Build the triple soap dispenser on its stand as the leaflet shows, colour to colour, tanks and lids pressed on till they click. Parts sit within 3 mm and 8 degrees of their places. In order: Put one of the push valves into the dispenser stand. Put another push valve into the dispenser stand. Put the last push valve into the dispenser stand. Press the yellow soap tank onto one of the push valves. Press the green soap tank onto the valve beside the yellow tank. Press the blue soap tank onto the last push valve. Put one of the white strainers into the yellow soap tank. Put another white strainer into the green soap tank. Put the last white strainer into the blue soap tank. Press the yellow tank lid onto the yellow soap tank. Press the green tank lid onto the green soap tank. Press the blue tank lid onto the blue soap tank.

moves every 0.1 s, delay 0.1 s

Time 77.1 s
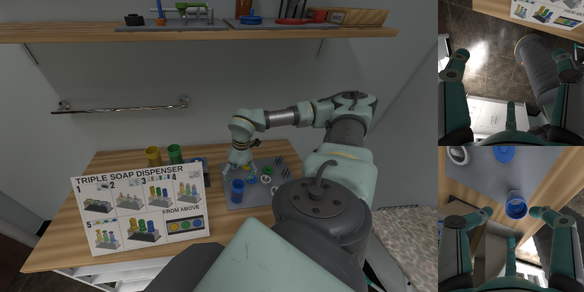C541 R518631355500600500511500401071t500457647i538522646m462522647e585555345 L398552268500600500565500576142t500582647i571459647m429459647e379511202 E450541

R503511494
R502506497
R501502498
hold
R500499499
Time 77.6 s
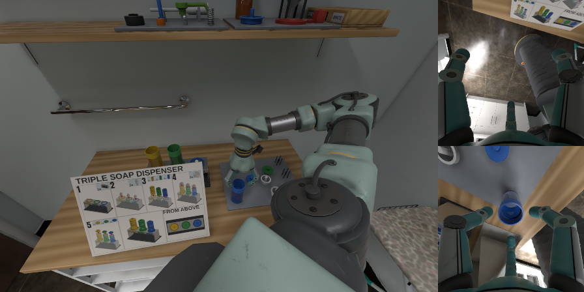C541 R519635353500600500511500401071t500457647i538522646m462522647e586555344 L398552268500600500565500576142t500582647i571459647m429459647e379511202 E450541

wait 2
R500505499
R499512499
R499520499
R499523499
R500523499
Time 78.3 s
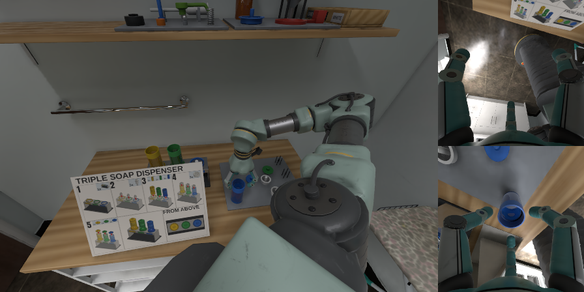C541 R519639353500600500511500401071t500457647i538522646m462522647e585556345 L398552268500600500565500576142t500582647i571459647m429459647e379511202 E450541

R501520499
R501513498
hold
hold
Rt500504500i496498500m504498500
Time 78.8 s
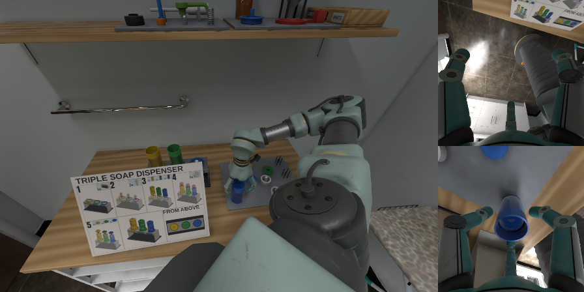C541 R519647353500600500511500401071t500457647i538522646m462522647e583559346 L398552268500600500565500576142t500582647i571459647m429459647e380511202 E450541

Rt500512500i490494500m511494500
Rt500512500i490494500
Rt500511500i490494500m510494500
Rt500508497i490494497m510494496
Rt500521492i474485488m526485487
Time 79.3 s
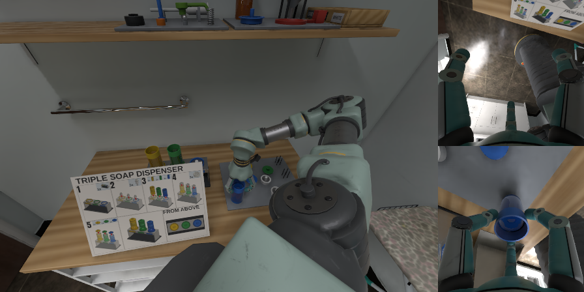C541 R519647353500600500511500401052t500466647i530517647m471517647e583559346 L398552268500600500565500576142t500582647i571459647m429459647e379511202 E450541

Rt500532484i461478475m538478474
Rt500533483i460477473m539477473
Rt500533483
Ri460476473
hold
